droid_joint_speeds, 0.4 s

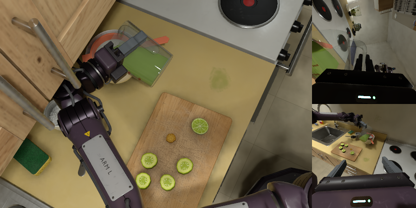R joints 81 52 -39 139 -66 9 -71, 367 10 365, 31 81 -50, 95 -29 11, 110. L joints 97 89 -107 78 -1 75 -27, 534 430 276, 43 -90 -8, -24 -20 95, 9. Torso joints 768. Camera 71 465 1011, 37 -3 -93, -29 -95 -9

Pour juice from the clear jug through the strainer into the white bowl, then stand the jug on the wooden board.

[0.00, 0.00, 0.00, 0.00, 0.00, 0.00, 0.00, 0.00, 0.07, 0.08, 0.00, 0.12, -0.34, -0.08, -0.44, 1.00, 0.000]
